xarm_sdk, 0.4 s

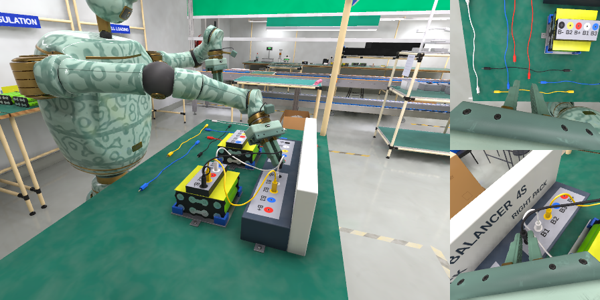R 702 -52 117, 55 -46 -70, -64 -77 0, 13. L 369 344 250, 13 -3 -99, -20 -98 0, 23. Base. Camera 752 -695 431, -29 86 -41, 95 32 1
right.set_servo_cartesian([701.5, -52.4, 117.1, 179.9, -45.7, -39.9])
right.set_gripper_position(98)
left.set_servo_cartesian([369.3, 343.6, 250.4, 179.9, -7.9, -11.4])
left.set_gripper_position(174)
base.move(0.0, 0.0, 0.0)

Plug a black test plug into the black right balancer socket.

right.set_servo_cartesian([700.8, -52.4, 113.3, 179.9, -45.7, -39.9])
right.set_gripper_position(4)
left.set_servo_cartesian([369.1, 343.4, 250.4, 179.9, -7.9, -11.4])
